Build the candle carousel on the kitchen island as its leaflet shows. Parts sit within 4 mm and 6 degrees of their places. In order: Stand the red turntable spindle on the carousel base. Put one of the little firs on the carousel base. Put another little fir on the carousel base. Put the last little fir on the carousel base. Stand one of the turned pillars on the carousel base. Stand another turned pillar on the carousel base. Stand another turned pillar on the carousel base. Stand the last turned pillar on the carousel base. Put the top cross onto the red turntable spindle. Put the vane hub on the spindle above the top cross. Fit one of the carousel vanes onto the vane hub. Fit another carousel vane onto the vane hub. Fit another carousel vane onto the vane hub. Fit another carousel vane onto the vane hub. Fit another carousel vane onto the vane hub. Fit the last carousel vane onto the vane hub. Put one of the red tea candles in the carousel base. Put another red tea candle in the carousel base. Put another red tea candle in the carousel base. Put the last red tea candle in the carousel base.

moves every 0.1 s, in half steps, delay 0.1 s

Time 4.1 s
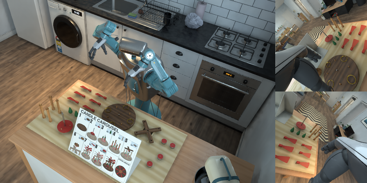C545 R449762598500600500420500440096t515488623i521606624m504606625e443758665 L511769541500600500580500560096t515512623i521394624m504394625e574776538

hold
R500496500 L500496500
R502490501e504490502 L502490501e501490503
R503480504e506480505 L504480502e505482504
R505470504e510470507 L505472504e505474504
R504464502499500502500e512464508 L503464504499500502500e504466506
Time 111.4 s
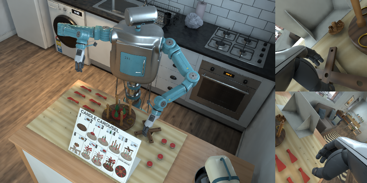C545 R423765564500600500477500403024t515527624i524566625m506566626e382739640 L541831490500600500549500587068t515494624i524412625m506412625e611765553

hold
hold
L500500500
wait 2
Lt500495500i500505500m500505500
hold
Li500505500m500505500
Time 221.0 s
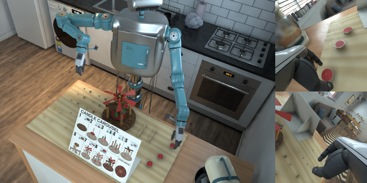C545 R426765554500600501476500403010t515529625i515565625m507544574e385717635 L583831465483599498488500599034t515487624i515419625m507457574e589775562

L500518500
L500506500
L500500500
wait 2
Lt500494500i500505500
hold
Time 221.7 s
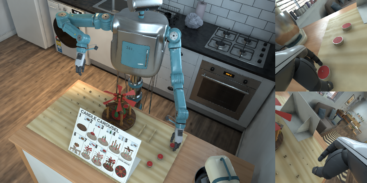C545 R426765554500600501476500403010t515529625i515565625m507544574e385717635 L583835465483599498488500599033t515486624i515420625m507457574e589775561

Li500505500
Lt500496500i500505500
Li500505500
Lt500497500i500505500
Lt500497500i500505500
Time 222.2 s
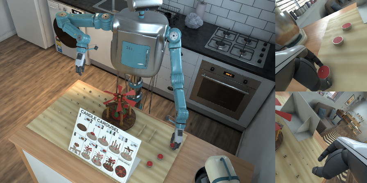C545 R426765554500600501476500403010t515529625i515565625m507544574e385717635 L583835465483599498488500599022t516480624i515428625m507457574e589775561

Lt500497500i500505500
Lt500499500i500502500
Lt500495500i500505499m500500498
Lt500493499i501507498m500500497
Lm500500497
Lt500491498i501508498m500500497
L500498500m500500497
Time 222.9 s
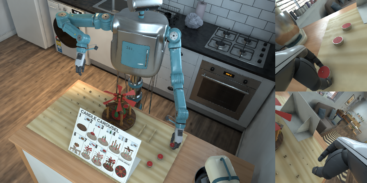C545 R426765554500600501476500403010t515529625i515565625m507544574e385717635 L583835465483599498488500599020t515479624i516431625m507456570e589775561

L497482501m500500497
L492464503500502500500m500500497
L473454516500514500500
L447456528500526500500t501492499m500500497
L426466538500534500500
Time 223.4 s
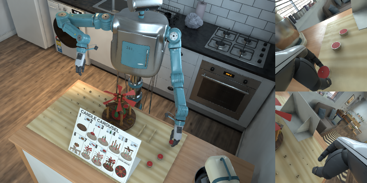C545 R426765554500600501476500403010t515529625i515565625m507544574e385717635 L575825469483599500500500600020t515479624i515431625m507456566e590777565

L415476544500538500500
L409486547502540501500m500499498
L408492549502542501500
L408496549502542501500
L408496549502540501500
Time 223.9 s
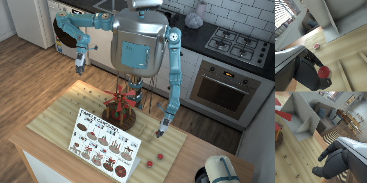C545 R426765554500600501476501403010t515529625i515565625m507544574e385717635 L554822481484599505533500595021t515479624i515431625m507455563e588780570

L408496549502540501500
L408496549499540502500
L409498552499540502500e493500497
L408500554502540501500e493498492
L412502554502540501500e485496490
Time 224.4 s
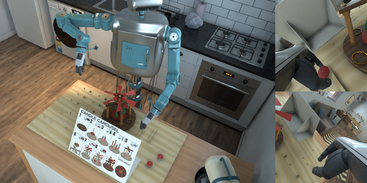C545 R426765554500600501476501403010t515529625i515565625m507544574e385717635 L529822495488599511564500577021t515479624i515431625m507455563e584781570

L418506552501538503500e489494486
L433514548502528501500e494498493
L452522541500518500500e492504503
L466522535e497504507
L478520527e506500505
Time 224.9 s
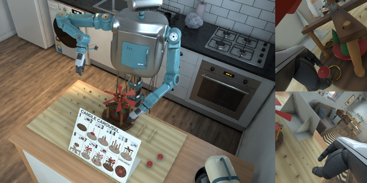C545 R426765554500600501476500403010t515529625i515565625m507544574e385717635 L513825507490599513580500560021t515479624i515431625m507455563e582781570

L489512515e508500502
hold
L500500500502500501500
R500500500
hold
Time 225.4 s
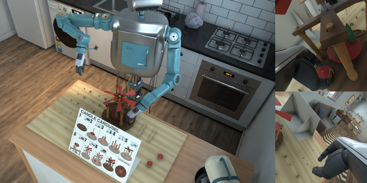C545 R426765554500600501476500403010t515529625i515565625m507544574e385717635 L512827509490598514580500560021t515479624i515431625m507455563e583781570

L500504500
L500508500501500498500
L498512499502500496500
L498510499502500496500
L498510499
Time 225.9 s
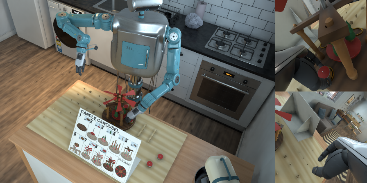C545 R426766554500600501476500403010t515529625i515565625m507544574e385717635 L512829508491598515580498560021t515479624i515431625m507455563e582781569

L500508500
hold
L500500500
hold
hold
